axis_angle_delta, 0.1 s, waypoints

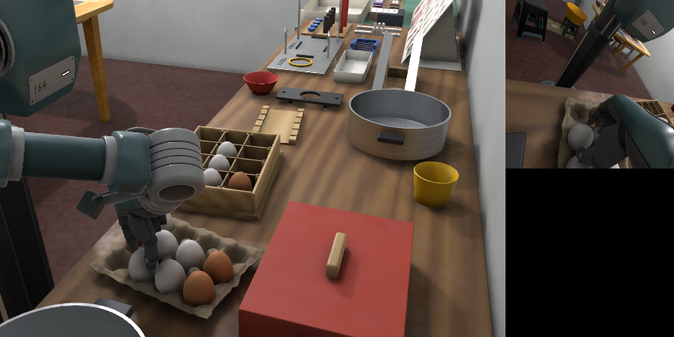R 401 -212 63, 1 0 -100, -82 57 -1, 25, tips 15 19 124, 15 75 125, 6 43 74, -10 40 66, -22 39 59. Base. Camera 751 -740 566, -27 82 -50, 95 31 0

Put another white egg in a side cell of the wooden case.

position: 0.0 0.0 -1.0; rotation: 1.00 -0.04 -0.08 0.4; thumb: 0.0 -0.1 0.0; index: 0.0 0.0 0.0; middle: 0.0 0.0 0.0; ring: 0.0 0.0 0.0; little: 0.0 0.0 0.0
base: 0.0 0.0 0.0
